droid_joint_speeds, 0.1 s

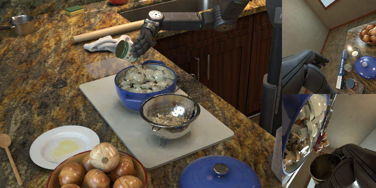R joints -43 12 74 104 117 -58 -147, 191 -608 193, 69 -65 -32, 71 70 12, 60, tips 15 5 105, 18 78 106, 3 77 105, -11 76 102, -23 73 92. L joints 161 2 -112 84 127 -77 70, 402 -81 600, 0 0 -100, -100 0 0, 81, tips 13 10 103, 18 -89 104, 3 -90 105, -11 -90 102, -24 -88 86. Torso joints 906. Camera 1559 -98 890, -81 -28 -52, -30 95 -5

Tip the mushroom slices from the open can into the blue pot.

[-0.27, 0.10, -0.13, 0.25, -0.54, 0.61, 0.99, 0.44, 0.000, 0.000, 0.000, 0.000, 0.000, 0.000, 0.000, 0.000, 0.000, 0.000, 0.000, 0.000, 0.000, 0.000, 0.000, 0.00, 0.00, 0.00, 0.00, 0.00, 0.00, 0.00, 0.00, 0.000, 0.000, 0.000, 0.000, 0.000, 0.000, 0.000, 0.000, 0.000, 0.000, 0.000, 0.000, 0.000, 0.000, 0.000, 0.000]
